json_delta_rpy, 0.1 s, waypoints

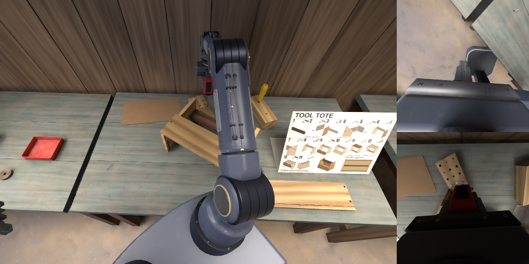R 558 -512 199, -1 0 -100, -58 -81 1, 42. L 387 320 283, 1 1 -100, 0 -100 -1, 0. Base. Head -38 56. Camera 30 -44 832, 44 -34 -83, -61 -79 0

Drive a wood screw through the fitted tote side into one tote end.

{"right": {"position": {"x": 0.1, "y": 0.1, "z": 0.1}, "rotation": {"roll": 0.0, "pitch": -0.6, "yaw": -0.2}, "grip": 0.29}, "left": {"position": {"x": 0.0, "y": 0.7, "z": -0.2}, "rotation": {"roll": -0.1, "pitch": 0.0, "yaw": -0.5}}, "base": {"forward": 0.5, "left": -0.1, "turn_left": 0.0}, "head": {"pan": 0.1, "tilt": 0.0}}
